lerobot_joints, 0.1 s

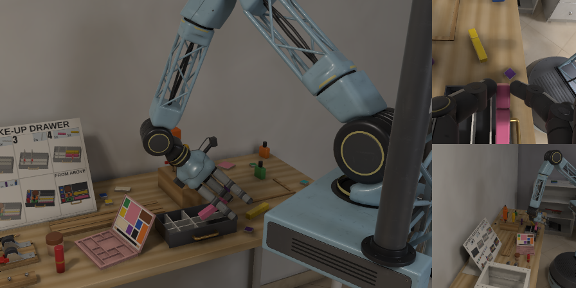R joints 2 45 14 119 -48 64 -103, 504 -75 126, -37 -61 -70, -88 46 6, 16, tips 0 -22 175, 30 105 172, 0 17 178, -30 95 176. Torso joints 536. Base. Camera -289 972 782, 58 -73 -36, -78 -63 3
{"j1.pos": 2.4, "j2.pos": 44.6, "j3.pos": 14.3, "j4.pos": 119.2, "j5.pos": -47.8, "j6.pos": 63.9, "j7.pos": -102.8, "grip.pos": 10, "thumb_x.pos": 0.0, "thumb_y.pos": -21.6, "thumb_z.pos": 175.3, "index_x.pos": 30.3, "index_y.pos": 105.4, "index_z.pos": 172.0, "middle_x.pos": 0.0, "middle_y.pos": 17.3, "middle_z.pos": 177.6, "ring_x.pos": -30.3, "ring_y.pos": 95.0, "ring_z.pos": 175.9, "t1.pos": 536.5, "forward.pos": 0.0, "left.pos": 0.0, "turn_left.pos": 0.0}

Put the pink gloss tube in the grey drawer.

{"j1.pos": 2.6, "j2.pos": 45.1, "j3.pos": 14.5, "j4.pos": 119.4, "j5.pos": -48.4, "j6.pos": 63.3, "j7.pos": -102.1, "grip.pos": 0, "thumb_x.pos": 0.0, "thumb_y.pos": -16.3, "thumb_z.pos": 173.8, "index_x.pos": 30.3, "index_y.pos": 107.7, "index_z.pos": 170.4, "middle_x.pos": 0.0, "middle_y.pos": 8.6, "middle_z.pos": 174.7, "ring_x.pos": -30.3, "ring_y.pos": 94.6, "ring_z.pos": 176.1, "t1.pos": 537.2, "forward.pos": -0.1, "left.pos": 0.0, "turn_left.pos": 0.0}
